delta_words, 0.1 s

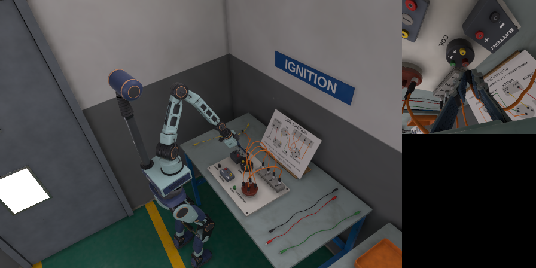R 107 1370 1369, 52 85 -7, 16 -1 99, 14. Base. Camera 1518, -9 65 76, 99 14 0

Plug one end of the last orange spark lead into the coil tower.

R right 13 down 20 near 7 tipnear 1 cw 2 tipright 3 close 14 B500500500
